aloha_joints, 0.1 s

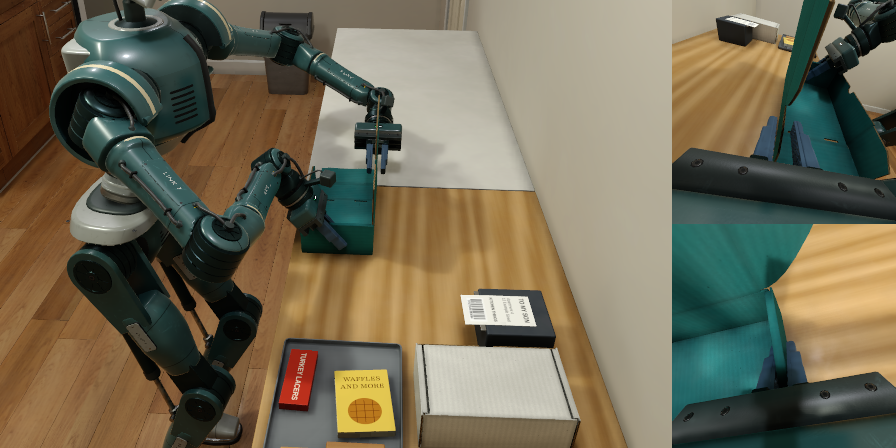R joints 62 34 -92 124 21 -87 88, 432 -75 893, 64 5 -77, 8 -100 0, 9. L joints 55 59 -75 86 -32 55 -96, 475 182 928, 7 -92 -37, -100 -8 0, 20. Torso joints 419. Base. Camera 607 -1213 1673, -13 83 -54, 99 16 0
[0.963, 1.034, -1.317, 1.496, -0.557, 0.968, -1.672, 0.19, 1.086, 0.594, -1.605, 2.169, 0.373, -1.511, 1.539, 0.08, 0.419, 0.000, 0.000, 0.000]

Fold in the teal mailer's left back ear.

[0.967, 1.095, -1.287, 1.468, -0.532, 1.060, -1.689, 0.11, 1.086, 0.593, -1.606, 2.168, 0.370, -1.513, 1.540, 0.00, 0.419, 0.000, 0.000, 0.000]
